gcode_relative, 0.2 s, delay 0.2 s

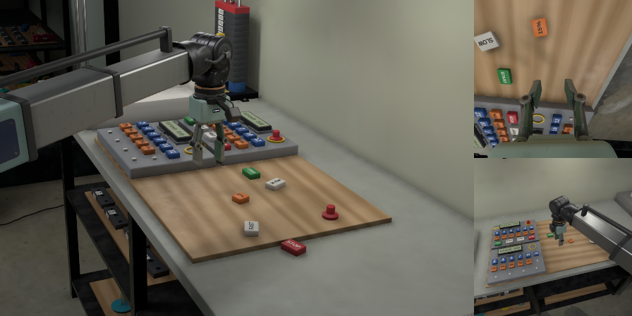R 763 351 86, 0 0 -100, -99 -13 0, 43. Base. Camera 169 -889 618, 44 82 -36, 89 -46 3

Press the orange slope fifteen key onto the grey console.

G91 G1 X8.1 Y-21.3 Z-12.1 A0.3 B0.2 C1.1 S42.6
